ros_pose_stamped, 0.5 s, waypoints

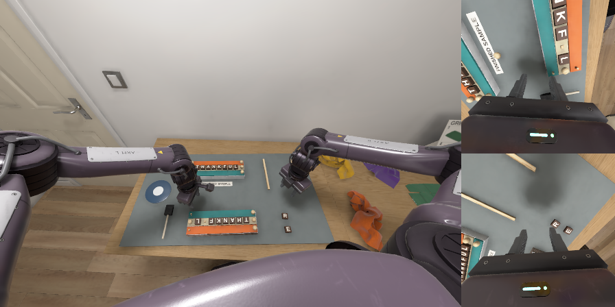R 381 -339 947, 0 -1 -100, -94 -33 0, 47. L 449 61 919, 0 0 -100, -86 52 0, 47. Base. Head -14 50. Camera 132 -19 1577, 62 -16 -77, -25 -97 0
right_pose: {position: {x: 0.3810, y: -0.3387, z: 0.9473}, orientation: {x: 0.815, y: -0.579, z: 0.000, w: 0.003}}
right_gripper: {position: 0.0465}
left_pose: {position: {x: 0.4487, y: 0.0615, z: 0.9190}, orientation: {x: -0.491, y: 0.871, z: -0.001, w: 0.000}}
left_gripper: {position: 0.0466}
base: {forward: 0.0000, left: 0.0000, turn_left: 0.000}
head: {pan: -0.250, tilt: 0.873}

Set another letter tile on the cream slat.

right_pose: {position: {x: 0.3800, y: -0.3403, z: 0.9468}, orientation: {x: 0.815, y: -0.579, z: 0.000, w: 0.002}}
left_pose: {position: {x: 0.4478, y: 0.0596, z: 0.9195}, orientation: {x: -0.491, y: 0.871, z: 0.000, w: 0.001}}
base: {forward: 0.0138, left: 0.0284, turn_left: -0.101}
